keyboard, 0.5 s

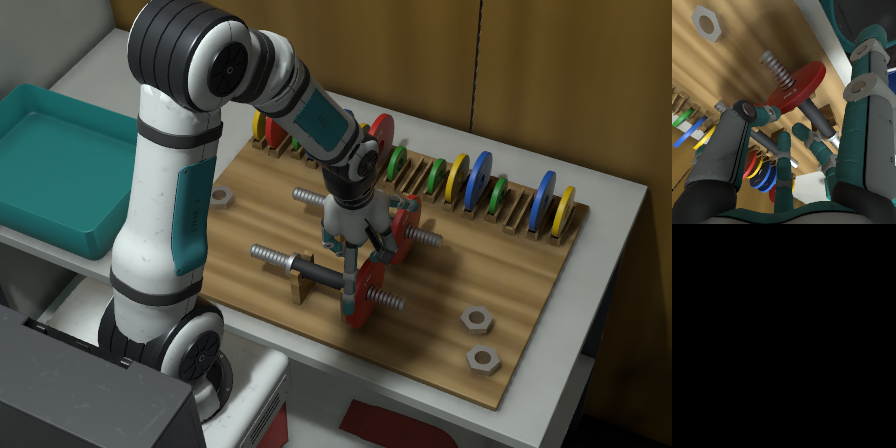R 2 1184 1059, 8 98 16, -86 -1 51, 22, tips 0 -20 146, 104 -34 137, 11 15 146, -11 16 146, -104 -34 137. Base. Camera 1354, -2 73 69, 100 3 0

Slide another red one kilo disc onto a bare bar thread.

> d7 r1 w74 i2 e37 j7 index 4 -1 -4 little -4 -2 -4
